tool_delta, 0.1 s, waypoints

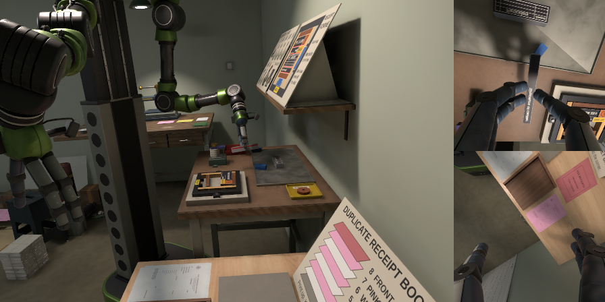R -312 200 425, 0 100 0, 86 0 -50, 126, tips 0 -75 146, 12 74 147, -12 74 147. L 53 354 1263, 7 99 -10, 6 -11 -99, 8, tips 0 15 144, 12 -11 146, -12 -11 146. Base. Camera 473, -2 29 96, 100 7 0

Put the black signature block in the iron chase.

R499500500500500500500 L454557498499499551492t500487494i500511495m500510495 B499500500
